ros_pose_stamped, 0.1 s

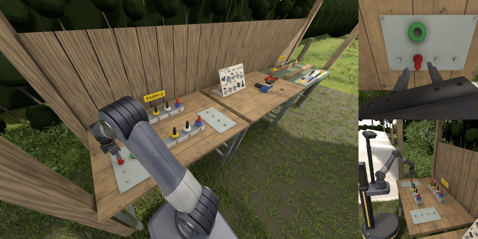R 539 207 948, 0 0 -100, -96 -30 0, 48. Base. Camera 11 108 1579, 62 -41 -67, -55 -84 0
pose: {position: {x: 0.5389, y: 0.2074, z: 0.9477}, orientation: {x: 0.805, y: -0.593, z: -0.001, w: 0.000}}
gripper: {position: 0.0477}
base: {forward: 0.0000, left: 0.0000, turn_left: 0.000}

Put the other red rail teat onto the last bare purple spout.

pose: {position: {x: 0.5384, y: 0.2079, z: 0.9256}, orientation: {x: 0.805, y: -0.593, z: -0.001, w: 0.001}}
gripper: {position: 0.0318}
base: {forward: 0.0000, left: -0.0001, turn_left: 0.000}
